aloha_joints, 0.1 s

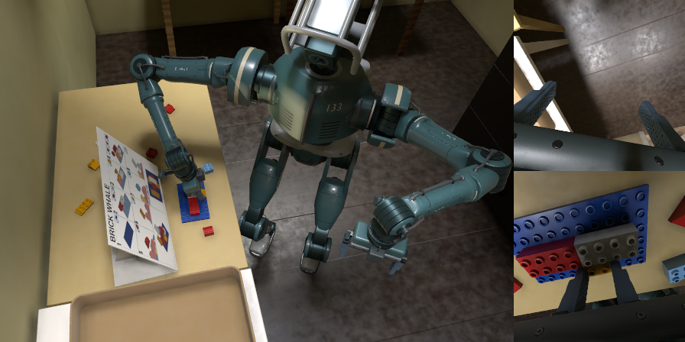R joints 37 83 -74 124 -99 61 97, 251 -303 28, -14 24 -96, -85 -52 0, 31. L joints 120 46 -104 92 110 -97 44, 476 247 351, 0 0 -100, 0 100 0, 110. Torso joints 353. Base. Camera 986 107 1292, -57 -16 -81, -33 94 4
[2.087, 0.807, -1.823, 1.602, 1.926, -1.689, 0.771, 1.00, 0.646, 1.454, -1.294, 2.171, -1.733, 1.057, 1.686, 0.28, 0.353, 0.000, 0.000, 0.000]

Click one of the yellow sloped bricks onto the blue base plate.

[2.089, 0.806, -1.822, 1.600, 1.927, -1.692, 0.770, 1.00, 0.644, 1.456, -1.295, 2.179, -1.738, 1.054, 1.694, 0.01, 0.352, 0.000, 0.000, 0.000]
